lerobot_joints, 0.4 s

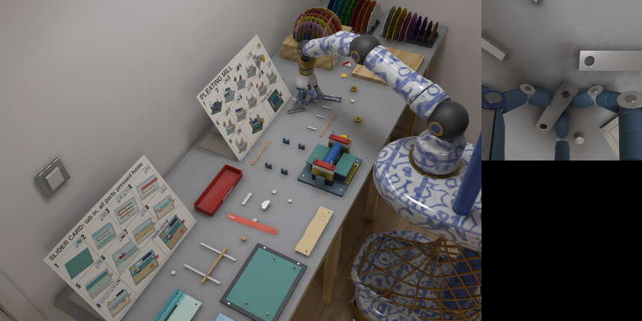R joints 21 71 -3 53 4 57 -35, 632 -236 -2, 0 0 -100, 98 18 0, 28, tips 0 -23 132, 18 12 131, -18 11 131. Torso joints 580. Base. Camera -43 1120 1290, 42 -54 -73, -84 -53 -9
{"j1.pos": 21.0, "j2.pos": 70.6, "j3.pos": -3.1, "j4.pos": 52.9, "j5.pos": 3.5, "j6.pos": 56.8, "j7.pos": -34.6, "grip.pos": 20, "thumb_x.pos": 0.0, "thumb_y.pos": -22.7, "thumb_z.pos": 131.6, "index_x.pos": 18.1, "index_y.pos": 11.5, "index_z.pos": 131.5, "middle_x.pos": -18.3, "middle_y.pos": 11.5, "middle_z.pos": 131.4, "t1.pos": 579.7, "forward.pos": 0.0, "left.pos": 0.0, "turn_left.pos": 0.0}

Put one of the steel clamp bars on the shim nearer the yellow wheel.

{"j1.pos": 21.0, "j2.pos": 70.5, "j3.pos": -3.1, "j4.pos": 53.0, "j5.pos": 3.5, "j6.pos": 56.8, "j7.pos": -34.6, "grip.pos": 8, "thumb_x.pos": 0.0, "thumb_y.pos": -18.7, "thumb_z.pos": 130.6, "index_x.pos": 16.1, "index_y.pos": 8.5, "index_z.pos": 130.4, "middle_x.pos": -16.3, "middle_y.pos": 8.5, "middle_z.pos": 130.4, "t1.pos": 579.7, "forward.pos": 0.1, "left.pos": -0.1, "turn_left.pos": 0.0}
